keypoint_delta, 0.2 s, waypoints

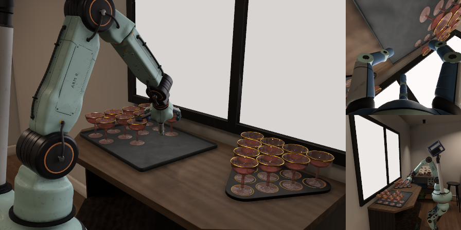R -34 416 1297, 3 74 67, 3 -67 74, 95, tips 0 -32 147, 58 33 147, -58 33 147. Base. Camera 581, 0 28 96, 100 -2 0

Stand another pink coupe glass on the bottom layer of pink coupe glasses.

R476502541492501503478490506t500500500i500500500m500500500 B500500500
